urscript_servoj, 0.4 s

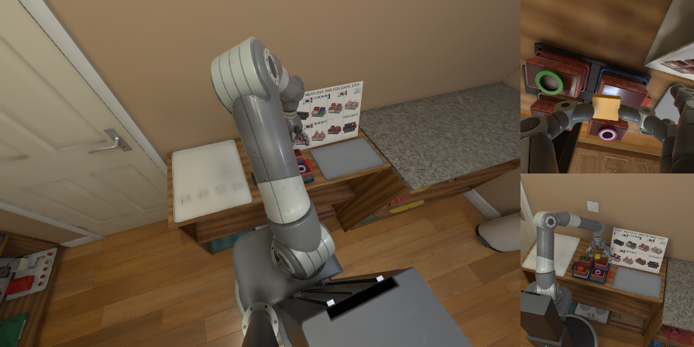R joints -17 37 -49 106 9 68 18, 512 -195 125, -14 -2 -99, 17 -99 0, 32, tips 0 -30 158, 30 101 173, 0 25 160, -30 100 174. Torso joints 794. Base. Camera 6 133 790, 51 -19 -84, -34 -94 0
servoj([-0.2958, 0.6530, -0.8570, 1.8535, 0.1493, 1.1785, 0.3105])
rq_move(201)
set_thumb([0.000, -0.030, 0.158])
set_index([0.030, 0.101, 0.173])
set_middle([0.000, 0.025, 0.160])
set_ring([-0.030, 0.100, 0.174])
set_torso([0.794])
set_base([0.000, 0.000, 0.0000])

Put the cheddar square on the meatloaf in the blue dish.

servoj([-0.2268, 0.7105, -0.8714, 1.8501, 0.2321, 1.1698, 0.3892])
rq_move(226)
set_thumb([0.000, -0.027, 0.157])
set_middle([0.000, 0.022, 0.158])
set_base([0.000, 0.000, 0.0005])
